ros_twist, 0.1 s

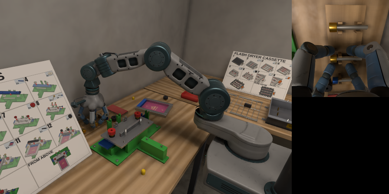R 698 201 35, 7 0 -100, 70 -71 4, 42, tips 0 -30 158, 31 0 157, 0 30 158, -30 0 157. Base. Camera 78 683 551, 50 -75 -44, -82 -57 5

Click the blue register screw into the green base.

twist: {linear: {x: -0.025, y: -0.046, z: 0.128}, angular: {x: -0.01, y: 0.10, z: 0.00}}
gripper: {position: 0.041}
thumb: {thumb_x: 0.000, thumb_y: 0.000, thumb_z: 0.000}
index: {index_x: 0.000, index_y: 0.000, index_z: 0.000}
middle: {middle_x: 0.000, middle_y: 0.000, middle_z: 0.000}
ring: {ring_x: 0.000, ring_y: 0.000, ring_z: 0.000}
cmd_vel: {linear: {x: 0.000, y: 0.000}, angular: {z: 0.00}}
